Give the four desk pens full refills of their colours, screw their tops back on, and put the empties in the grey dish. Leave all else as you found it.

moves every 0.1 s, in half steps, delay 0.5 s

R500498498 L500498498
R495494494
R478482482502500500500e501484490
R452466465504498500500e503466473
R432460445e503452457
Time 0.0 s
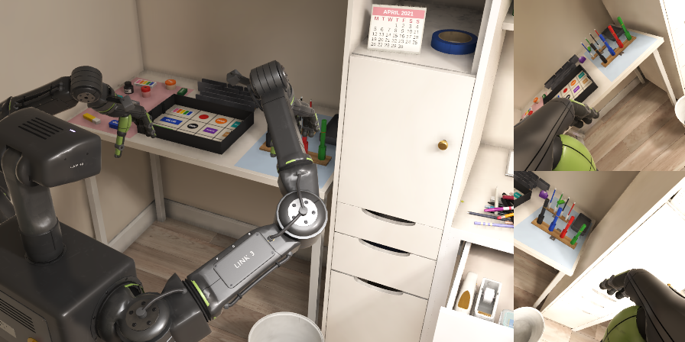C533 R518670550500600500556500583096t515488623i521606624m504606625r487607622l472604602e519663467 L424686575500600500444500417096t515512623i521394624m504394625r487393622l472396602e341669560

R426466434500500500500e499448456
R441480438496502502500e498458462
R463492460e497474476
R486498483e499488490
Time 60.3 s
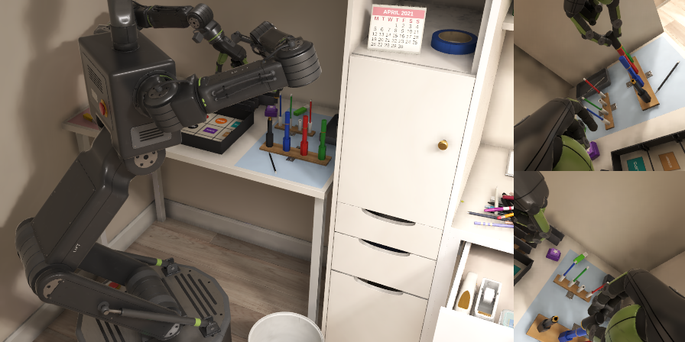C533 R518688661500600500549500587007t515535624i524556625m506557625r490543556l478542551e523631565 L483701696501600505402500517033t516487613i516423609m507457574r490460566l479461560e399665743

R557464431 L546502402508486499500t500502499i501503499m500500499r500500499l500500499
R548470442 L546504402508486499500t501500500i500502500m499500500r499500500l500501500
R534478460 L546504402508486499500t500497500
R518488478498498500500 L544508405506486499500t500496500m500500501r500500501l500500501
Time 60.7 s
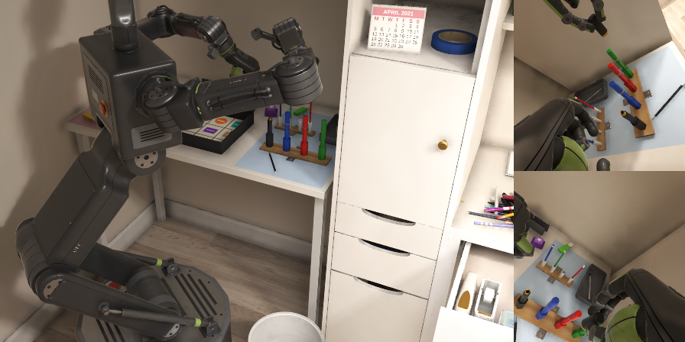C533 R532680645500600501548499588007t515535624i524556625m506557625r490543556l478542551e520633547 L494702676500600510400499506015t517475607i517432608m507457574r490460566l479461560e427666735

L542516407506486499500t500498499i501504499m501500500r501500500l500499500
L536528422506488499500t500499500i500501500
L522542447504492500500t500498499i500503499r500500499
L511554473502496500500t500500501i499498501r499500500e514524464
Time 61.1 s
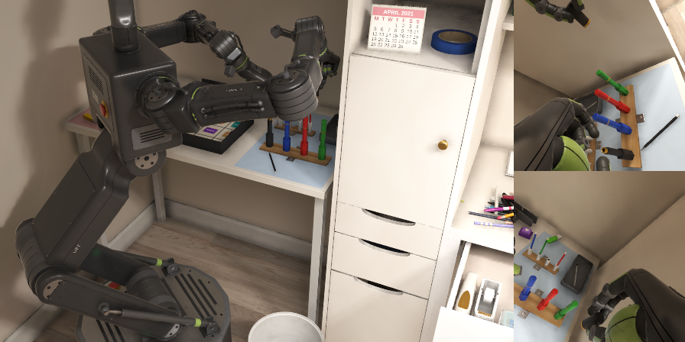C533 R543674633500600501548499588007t515535624i524556625m506557625r490543556l478542551e517636537 L504703655499599516400499495013t517474606i518434608m506457574r490460566l479461559e452665717

L503562490l500501500e502526486
L500564500m499500501
R498498500 L498564502
L498564500
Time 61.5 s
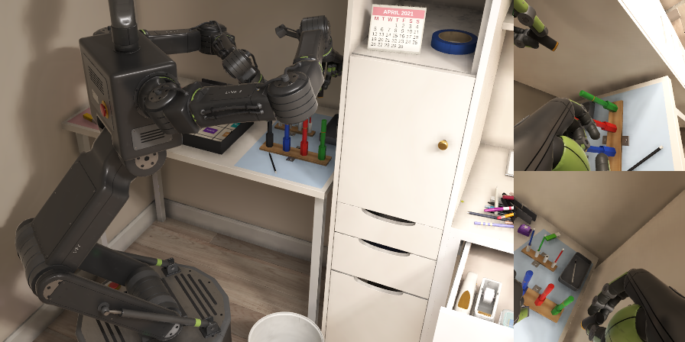C533 R544674632500600500547500588007t515535624i524556625m506557625r490543556l478542551e517636537 L512709639497598521401500486009t517471606i518437607m507457574r490460566l479460559e465667698

L496564500500498498500
L496558500
L498548500
L498532502e498512498
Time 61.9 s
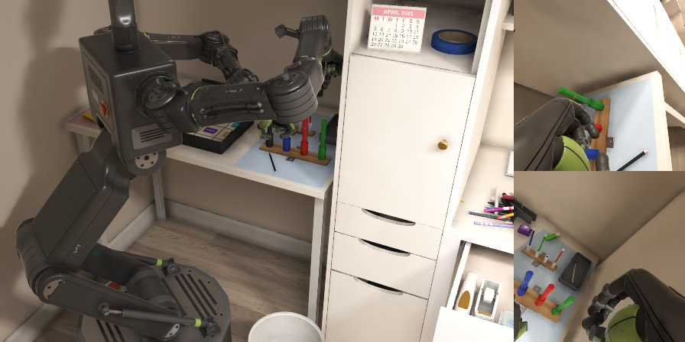C533 R544674632500600500547500588007t515535624i524556625m506557625r490543556l478542551e517635537 L513723637496598521401499486011t517471607i517435608m506457574r490460566l478461559e464673696

L498514500
hold
L498498500
hold
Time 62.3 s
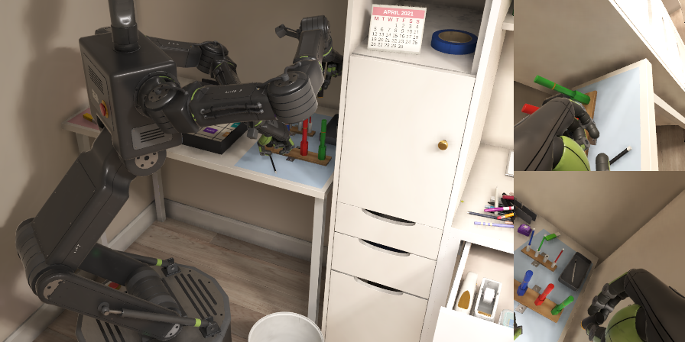C533 R544674632500600500547500588007t515535624i524556625m506557625r490543556l478542551e517635537 L513736637497598521401500485011t517471607i517435608m506457575r490460566l478461559e463681695

Rt501510497i499494498m499496498
hold
R494498505 L496496504
hold
L496498502
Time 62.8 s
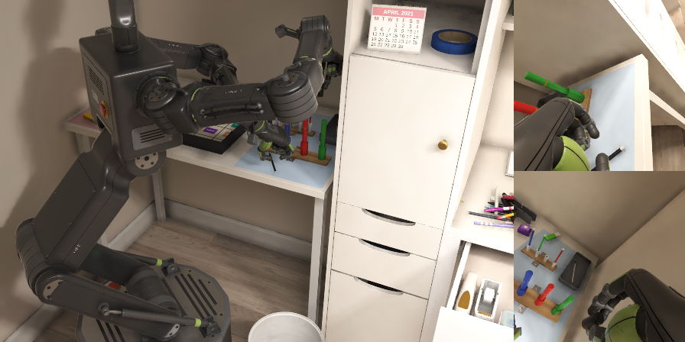C533 R544674632500600500547500588007t515535624i524556625m506557625r490543556l478542551e517636537 L513739637497598521401500485011t517471607i517435608m506457575r490460566l478461559e463681695

hold
hold
L498514500t500498500i500503500
L498532500t500497499i500503499m500500499
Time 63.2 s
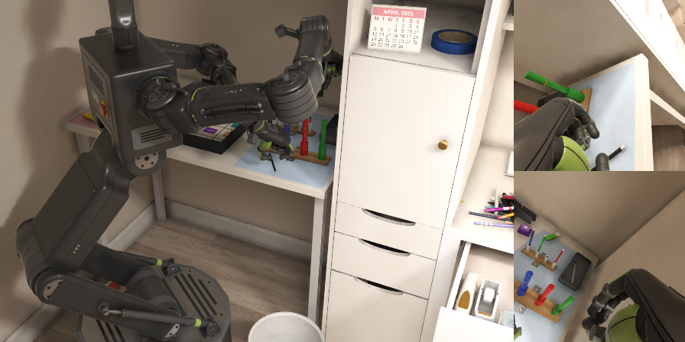C533 R544674632500600500547500588006t515535624i524557625m505557624r490543556l478542551e517636537 L513738638497598521401500485011t517471607i517435608m506457575r490460566l478461559e463681696

L498540500t500499499i500501499
L498536500t501496498i501504498r500500499l501500499
L498526502t500501500i500501500m500499501r501500500l501500500
L498520500t500498499i500504499m500499500r500499499l501500499
L498512500t500501501i500499501m500500501r500500501l500500501
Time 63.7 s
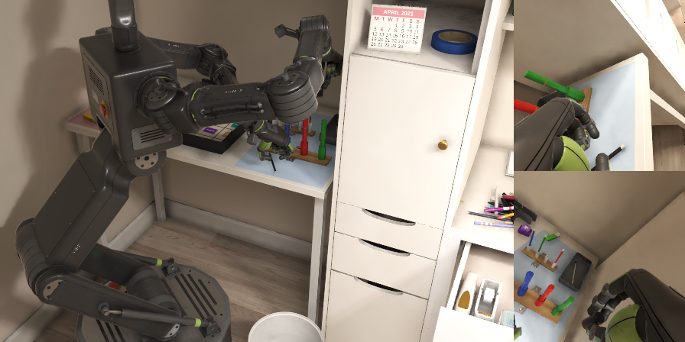C533 R543674632500600500547500588006t515535624i524557625m505557624r490543556l478542551e517636537 L513741638497598521401500485009t517470607i517436608m506457575r490460566l478461559e462683695

L498506500
L498502500t500501501
hold
Li499498501
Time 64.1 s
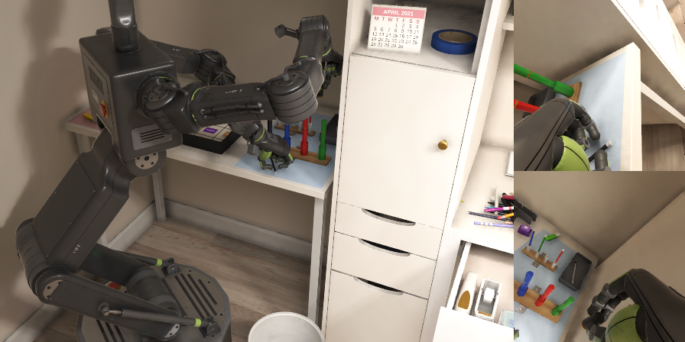C533 R544674632500600500547500588006t515535624i524557625m505557624r490543556l478542551e517636537 L513748638497598521401500485006t518468605i518438607m506457574r490460566l479461559e461687694

hold
Lt500495500i500503501
Li500504501
hold
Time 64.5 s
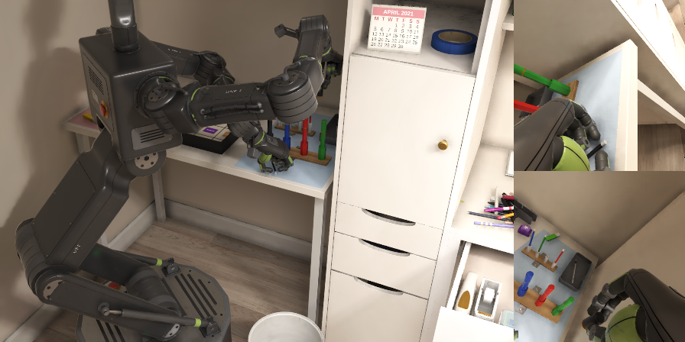C533 R543674632500600500547500588006t515535624i524557625m505557624r490543556l478542551e517636537 L513750638497598521401500485006t518468606i518438607m506457575r490460566l479461560e461687694

Lt500498500i501504500
Li501504500
Lt500499500i501504501
Lt500504500i500504501
Lt500504500i500504500
Lt500500499i500500499m500500499r500500499l500500499
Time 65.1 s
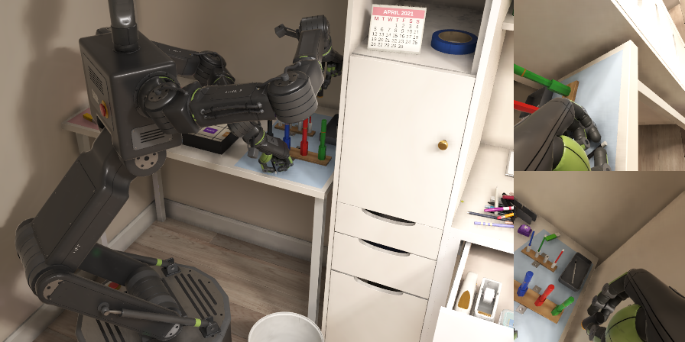C533 R544674632500600500547500588006t515535624i524557625m505557624r490543556l478542551e517636537 L513749638497598521401501485000t518464606i518441607m506457574r490460566l479461560e461687694

Lt500497499i500500499m500500498r500499498l500499498
Lm500500497r500500497l501500498
Lm500500497r500500497l501499498
Lm500500497r500499498l500500498
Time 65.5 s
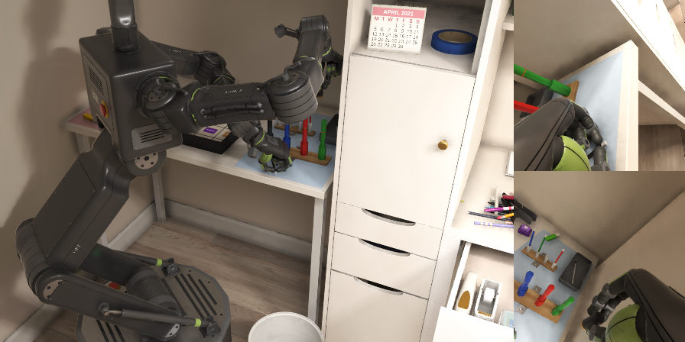C533 R543674632500600500547500588006t515535624i524557625m505557624r490543556l478542551e517636537 L513749638497598521401501485000t518465606i519446608m506457575r490460566l479461560e461687694

Lr500499498
Ll500500499
Ri499493497m501497499
hold
hold
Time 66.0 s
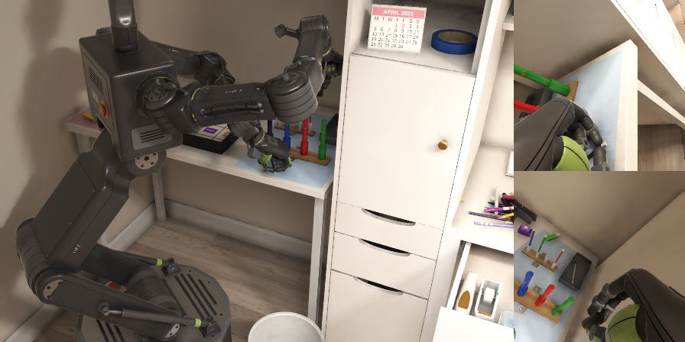C533 R543674632500600500547500588006t515535624i524557625m505557624r490543556l478542551e517636537 L513750638497598521401500485000t518463606i519446606m506457570r490459563l479460557e461687694

L496494500
L496488500
L498482502e504486502
L498478502i500501500e504486502
L498470500e504484504
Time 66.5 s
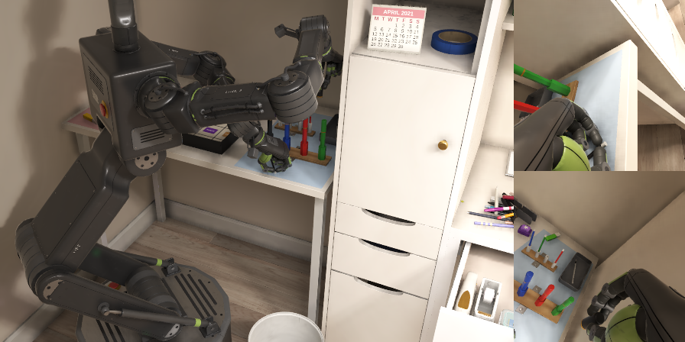C533 R543674632500600500547500588006t515535624i525556625m506557625r490543556l478542551e517636537 L513750638497598521401500485000t518463606i519446606m506457570r490459562l478460556e461687694

L498464500e506482503
L498456500t500499500e507476505
Ri498494498m499496498 L498456502
L498470500
